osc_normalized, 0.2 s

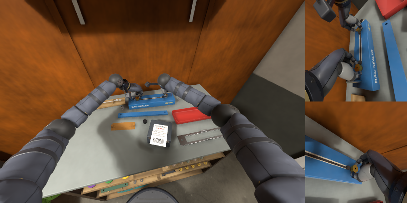R 714 -96 72, 3 -20 -98, 99 -10 5, 11, tips 15 29 125, 15 67 126, 6 43 74, -10 40 66, -22 39 60. L 680 108 73, 19 6 -98, -55 84 -5, 12, tips 15 -27 125, 15 -66 126, 6 -43 74, -10 -40 66, -21 -39 60. Base. Head 0 43. Camera 133 0 546, 73 0 -68, 0 -100 0

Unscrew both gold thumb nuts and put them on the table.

[-0.003, 0.000, -0.001, 0.001, 0.002, 0.363, 1.00, 0.006, 0.050, -0.014, 0.009, -0.041, -0.016, 0.001, -0.001, -0.014, 0.000, 0.000, -0.010, 0.002, 0.000, -0.010, 0.000, 0.000, 0.000, 0.002, 0.006, 0.362, 1.00, 0.007, -0.064, -0.020, 0.012, 0.076, -0.021, 0.000, 0.001, -0.020, 0.000, 0.000, -0.019, 0.003, 0.001, -0.015, 0.000, 0.000, 0.000, 0.000, 0.000]
